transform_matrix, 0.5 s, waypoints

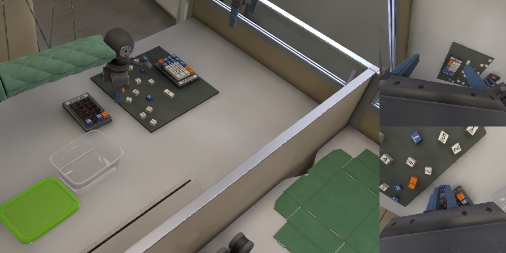R 644 -122 63, 0 0 -100, 80 -60 0, 15. L 820 258 286, 0 0 -100, 0 -100 0, 110. Camera 1389 -928 1088, -35 61 -72, 78 61 13
right matrix: 0.597 0.802 0.000 0.644 0.802 -0.597 0.001 -0.122 0.001 -0.001 -1.000 0.063; gripper: 0.015
left matrix: 1.000 0.000 -0.002 0.820 0.000 -1.000 0.001 0.258 -0.002 -0.001 -1.000 0.286; gripper: 0.110

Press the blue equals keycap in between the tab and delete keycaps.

right matrix: 0.206 0.979 0.001 0.644 0.979 -0.206 -0.001 -0.222 0.000 0.001 -1.000 0.059; gripper: 0.011
left matrix: 1.000 0.000 -0.002 0.820 0.000 -1.000 0.002 0.257 -0.002 -0.002 -1.000 0.286
